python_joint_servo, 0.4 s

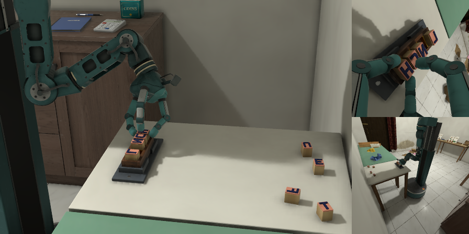R joints -24 -11 131 -31 -91 143, 355 -55 60, 9 -75 -66, -83 -43 37, 31, tips 0 -27 152, 16 9 149, -23 13 152. Torso joints 622. Base. Camera 791 -1124 642, -28 86 -43, 95 30 -3
arm.servo_j([-0.418, -0.183, 2.292, -0.543, -1.586, 2.504])
arm.gripper.move(0.031)
arm.move_thumb(0.000, -0.027, 0.152)
arm.move_index(0.016, 0.009, 0.149)
arm.move_middle(-0.023, 0.013, 0.152)
torso.move(0.622)
base.move(0.000, 0.000, 0.000)

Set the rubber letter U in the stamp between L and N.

arm.servo_j([-0.419, -0.171, 2.319, -0.545, -1.620, 2.483])
arm.gripper.move(0.048)
arm.move_thumb(0.000, -0.034, 0.152)
arm.move_index(0.028, 0.016, 0.152)
arm.move_middle(-0.028, 0.017, 0.152)
